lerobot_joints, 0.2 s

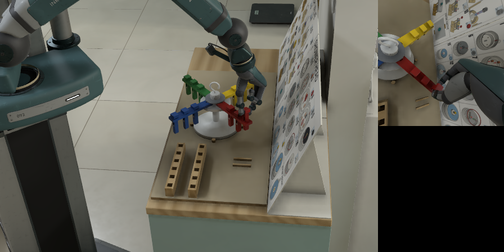R joints -66 49 89 25 -28, 295 527 139, 15 -37 -92, -1 93 -37, 5, tips 15 32 124, 16 59 125, 6 45 64. Torso joints 734. Base. Camera 1385 -233 1061, -71 38 -59, 51 86 -6
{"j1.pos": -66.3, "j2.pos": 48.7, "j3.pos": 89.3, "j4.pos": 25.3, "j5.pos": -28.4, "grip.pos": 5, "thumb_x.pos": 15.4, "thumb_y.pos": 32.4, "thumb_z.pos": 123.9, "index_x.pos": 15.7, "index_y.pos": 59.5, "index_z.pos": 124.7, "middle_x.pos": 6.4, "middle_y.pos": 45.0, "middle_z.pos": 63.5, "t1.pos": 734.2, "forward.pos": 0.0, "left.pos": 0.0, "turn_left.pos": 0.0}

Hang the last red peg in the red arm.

{"j1.pos": -66.1, "j2.pos": 49.8, "j3.pos": 89.3, "j4.pos": 24.1, "j5.pos": -28.5, "grip.pos": 0, "thumb_x.pos": 16.3, "thumb_y.pos": 40.9, "thumb_z.pos": 121.7, "index_x.pos": 16.7, "index_y.pos": 50.9, "index_z.pos": 122.0, "middle_x.pos": 6.3, "middle_y.pos": 45.0, "middle_z.pos": 63.4, "t1.pos": 734.3, "forward.pos": 0.0, "left.pos": 0.0, "turn_left.pos": 0.0}
